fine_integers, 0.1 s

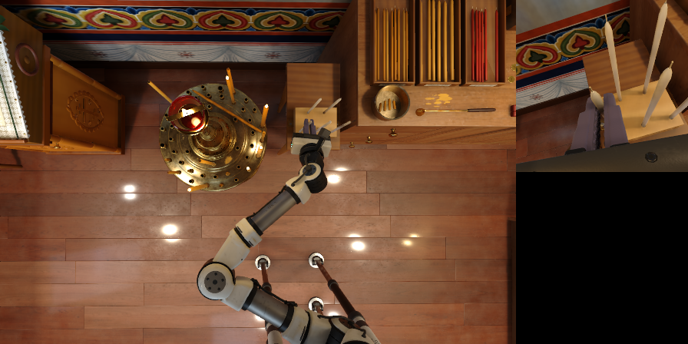R 835 25 219, 76 -10 -64, -13 -99 0, 6. Base. Camera 683 211 1173, 1 -2 -100, -4 -100 2
83506,2541,21855,27916,-1889,13043,646,0,0,0

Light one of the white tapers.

83513,2597,21832,27955,-1916,13062,22,23,18,1
